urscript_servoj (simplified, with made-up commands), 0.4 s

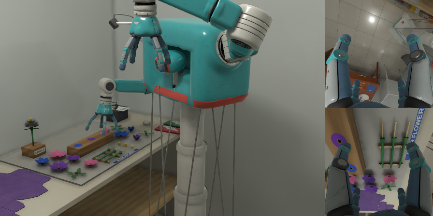R joints -32 22 15 125 33 -87 -76, 195 -437 937, 19 5 -98, 37 92 11, 126, tips 0 -73 123, 72 0 123, 0 72 123, -72 0 123. L joints 89 72 -55 99 -71 111 -38, 424 313 1393, 0 0 -100, 0 -100 0, 126, tips 0 73 123, 73 0 123, 0 -73 123, -73 0 123. Torso joints 672. Base. Camera 1010 1225 1590, -55 -78 -29, -82 57 0
right: servoj([-0.5525, 0.3766, 0.2603, 2.1793, 0.5713, -1.5211, -1.3190])
right: rq_move(0)
right: set_thumb([0.000, -0.073, 0.123])
right: set_index([0.072, 0.000, 0.123])
right: set_middle([0.000, 0.072, 0.123])
right: set_ring([-0.072, 0.000, 0.123])
left: servoj([1.5570, 1.2632, -0.9546, 1.7328, -1.2442, 1.9422, -0.6663])
left: rq_move(0)
left: set_thumb([0.000, 0.073, 0.123])
left: set_index([0.073, 0.000, 0.123])
left: set_middle([0.000, -0.073, 0.123])
left: set_ring([-0.073, 0.000, 0.123])
set_torso([0.672])
set_base([0.000, 0.000, 0.0000])

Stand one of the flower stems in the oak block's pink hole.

right: servoj([-0.5676, 0.3488, 0.3063, 2.1702, 0.6006, -1.5188, -1.3879])
left: servoj([1.5560, 1.2634, -0.9548, 1.7342, -1.2449, 1.9408, -0.6658])
set_base([0.000, 0.000, 0.0003])
